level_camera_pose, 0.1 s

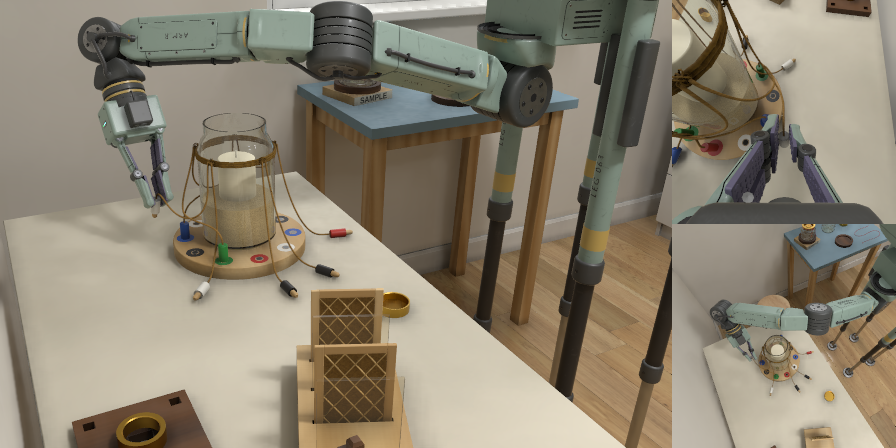R -267 433 972, 32 82 -47, -82 -1 -58, 12. Base. Camera 522, 1 44 90, 100 -2 0
R433608493532582453418499442012 B500500500

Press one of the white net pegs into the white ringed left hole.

R436608499520574436405500469007
